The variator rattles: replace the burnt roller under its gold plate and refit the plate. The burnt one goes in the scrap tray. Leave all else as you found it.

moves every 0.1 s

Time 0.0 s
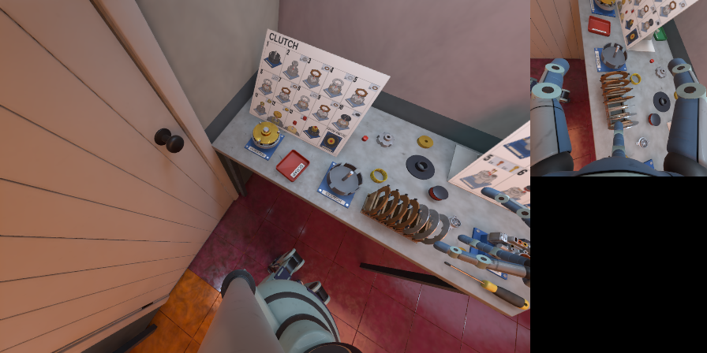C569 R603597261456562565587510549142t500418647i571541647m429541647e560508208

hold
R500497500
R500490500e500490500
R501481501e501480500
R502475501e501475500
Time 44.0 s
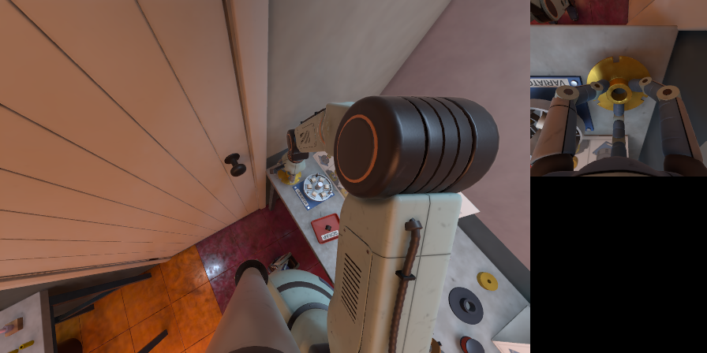C569 R523675324500600500499500600032t500477646i521512646m479512646e531541275

R500482500
R500468499
R501457499500501500500t500515493i480489490m519489490
R504454497t500517492i478487488m521487488
R508457494500501500500t500519491i475486486m523486486
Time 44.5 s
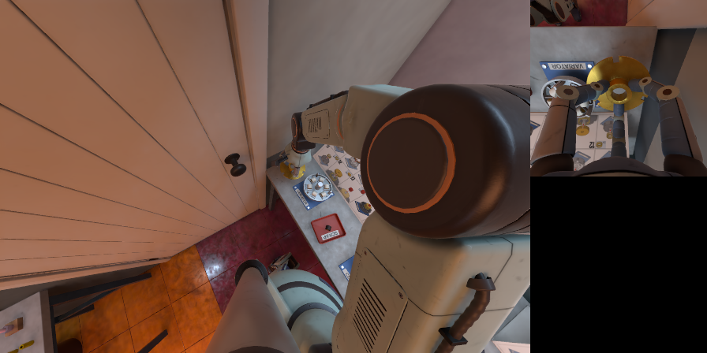C569 R525655323500600500500500600032t500477646i521512646m480512646e532529266

R518471488t500520490i474485484m524485485
R528484481500501500500i474486485
R536495475m524485486
R540503472499501500500
R538506473499502500500
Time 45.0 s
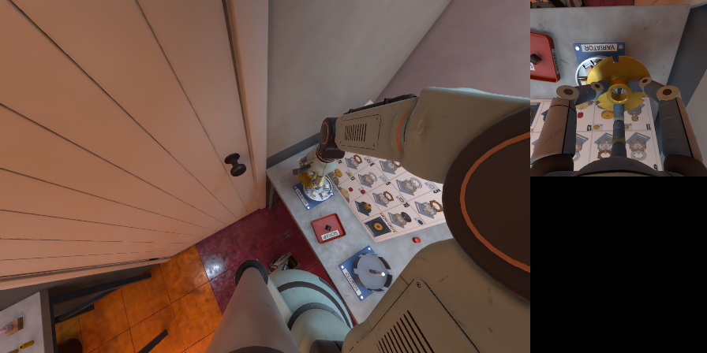C569 R540650312500600500502500600031t500477646i521512646m480512646e540521256

R532507478
R519510486
R509513493
R503509498
R501503500
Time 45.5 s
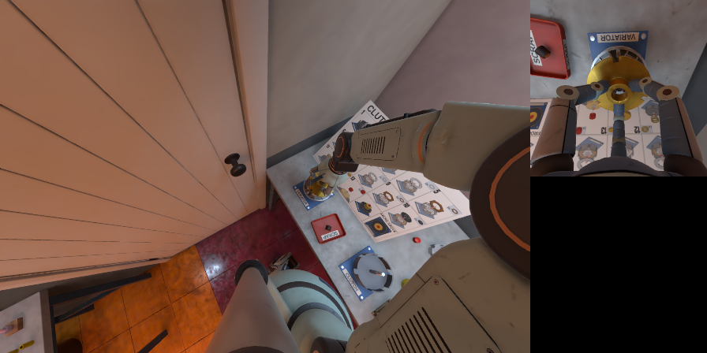C569 R550655305500600500503500600031t500477646i521512646m480512646e546521255

hold
hold
R500502501500503500500
R500505501500506500500
R500507500500505500500
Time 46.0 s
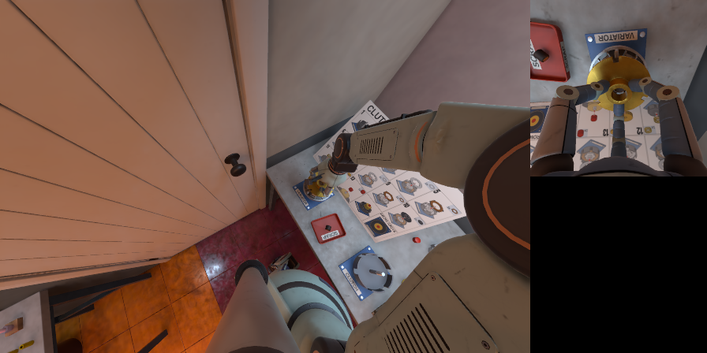C569 R550656306500600500508500600031t500477646i521512646m480512646e546522256

R500509500
R500510500
R500510500
R500509500
R500507500
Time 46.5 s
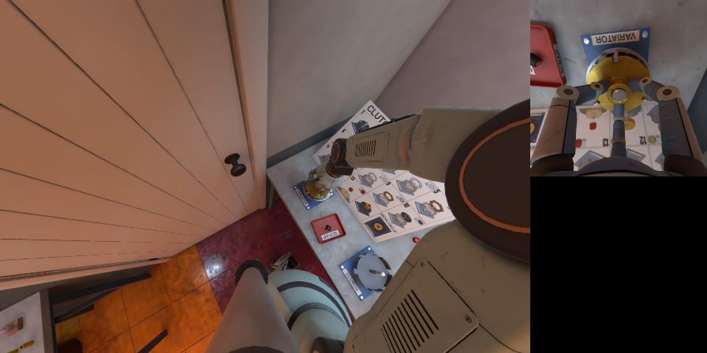C569 R550662305500600500509500600031t500477646i521512646m480512646e546525260

R500504500
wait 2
Rt500518492i476487486m522486487
Rt500508497i489494495m510493495
Rt500499500i501500500m499500500
Rt500497500i502501500m498501500
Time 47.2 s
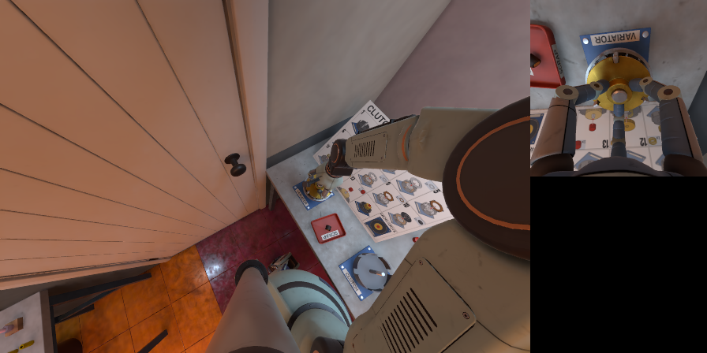C569 R550662306500600500509500600034t500476646i523513646m478513646e546525260

Rt500496500i503502500m497502500
Rt500493500i506503500m494503500
Rt500493501i507504501m493504501
Rt500493501m493503501
Rt500495501i505503501m494503501
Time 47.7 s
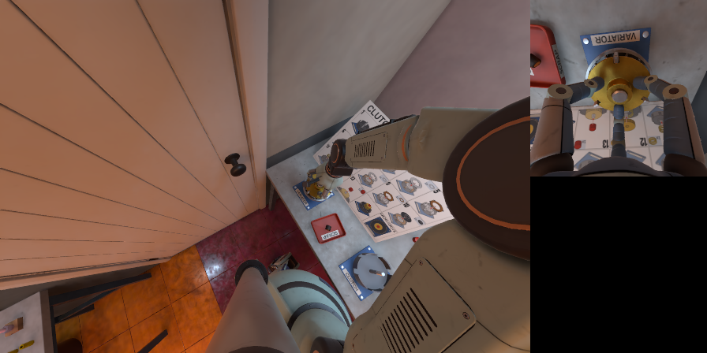C569 R550662305500600500509500600048t500468646i528516646m472516646e546525260

R500497500
R500490500
R500479500503500499500t500501500i499500500m501499500
R499469499506500499500i498499500
R499463497510500498500m503498500
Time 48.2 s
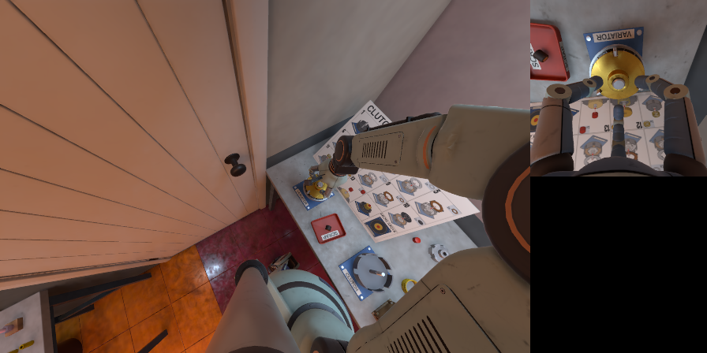C569 R550652305501600506509494599053t500466647i530517647m470517647e545520253

R499460495513500498500t500501500m502499500
R499460492513500498500
R499463491513500498500
R499472493510500498500
R499482495506500499500
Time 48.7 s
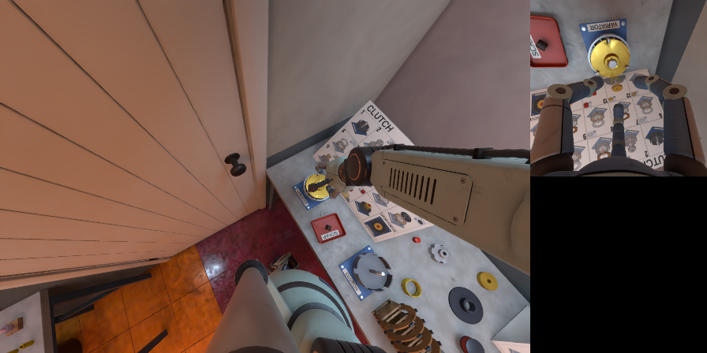C569 R549633302505596528509471595050t500467647i529517647m471516647e542507230

R499490498503500499500
R500497500501500500500
R500500500
hold
hold
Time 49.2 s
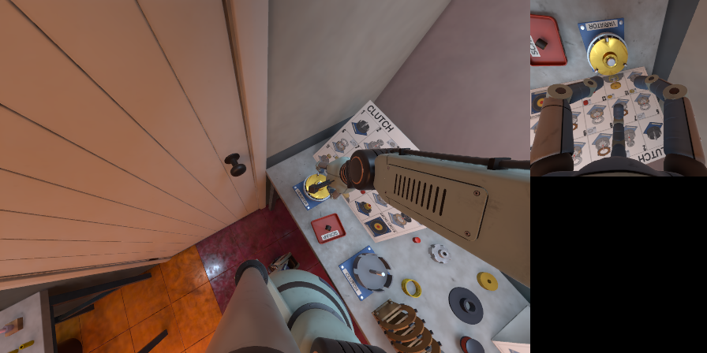C569 R549631302505595530508469595050t500467647i529517647m471516647e542505226

hold
hold
hold
hold
hold
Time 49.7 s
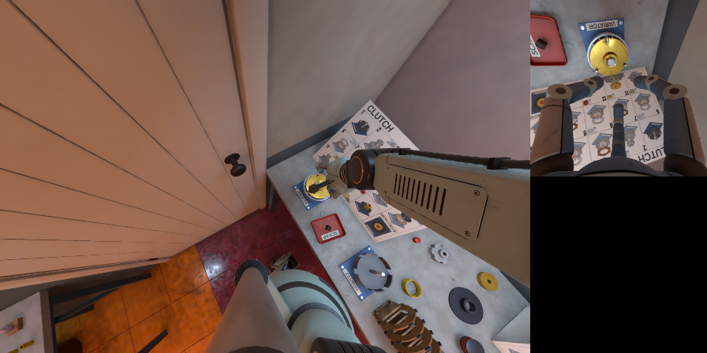C569 R549631302505595530508469595050t500467647i529517647m471516647e542506226

done
